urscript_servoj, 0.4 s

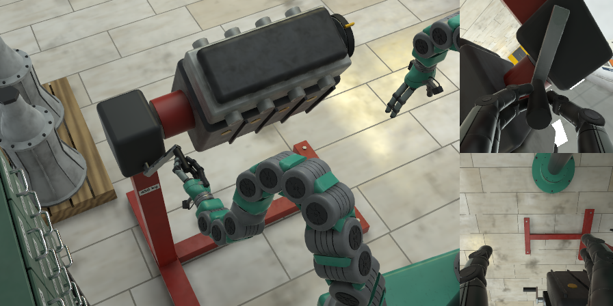R joints -15 4 4 18 -8 32 -88, 513 -148 1154, 0 0 -100, -18 98 0, 126, tips 0 -75 146, 12 74 147, -12 74 147. L joints 46 11 -15 36 -19 -34 -110, 640 539 993, 99 13 0, -10 72 69, 16, tips 0 21 146, 12 -12 144, -12 -12 144. Camera -339 680 2337, 57 -17 -80, -32 -95 -2
servoj([-0.2548, 0.0615, 0.0720, 0.3187, -0.1435, 0.5598, -1.5383]) # right
rq_move(0) # right
set_thumb([0.000, -0.075, 0.146]) # right
set_index([0.012, 0.074, 0.147]) # right
set_middle([-0.012, 0.074, 0.147]) # right
servoj([0.8042, 0.1861, -0.2684, 0.6366, -0.3317, -0.5862, -1.9160]) # left
rq_move(222) # left
set_thumb([0.000, 0.021, 0.146]) # left
set_index([0.012, -0.012, 0.144]) # left
set_middle([-0.012, -0.012, 0.144]) # left

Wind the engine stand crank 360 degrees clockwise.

servoj([0.7780, 0.2347, -0.2028, 0.6398, -0.3701, -0.6121, -2.5217]) # left
rq_move(252) # left
set_thumb([0.000, 0.002, 0.139]) # left
set_index([0.012, -0.007, 0.142]) # left
set_middle([-0.012, -0.002, 0.140]) # left
